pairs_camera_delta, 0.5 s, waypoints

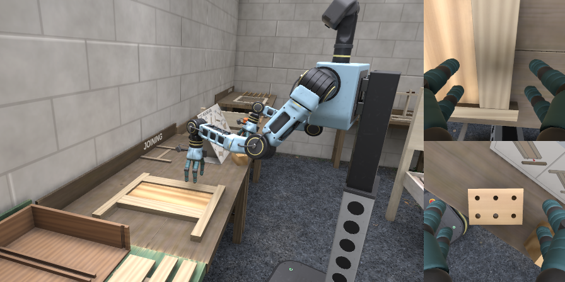R 174 20 1552, -36 92 18, -33 -30 89, 110, tips 19 -63 131, 19 63 131, -19 63 131, -19 -63 131. L -77 153 1220, -6 97 24, 26 -22 94, 79, tips 19 47 131, 19 -48 131, -19 -47 131, -19 47 131. Base. Camera 1376, 4 -95 -31

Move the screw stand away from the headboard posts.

R: position x=-12 y=+41 z=+12 rotation rx=+0.0 ry=+0.0 rz=+0.2 grip=-25 thumb thumb_x=+0 thumb_y=+6 thumb_z=+1 index index_x=+0 index_y=-11 index_z=+2 middle middle_x=+0 middle_y=-11 middle_z=+2 ring ring_x=+0 ring_y=+11 ring_z=+2 | L: position x=+0 y=+0 z=+0 rotation rx=+0.0 ry=+0.0 rz=-0.1 grip=-1 thumb thumb_x=+0 thumb_y=+1 thumb_z=-1 index index_x=+0 index_y=+0 index_z=+0 middle middle_x=+0 middle_y=+0 middle_z=+0 ring ring_x=+0 ring_y=+0 ring_z=+0 | base forward=+0 left=+0 turn_left=+0.0
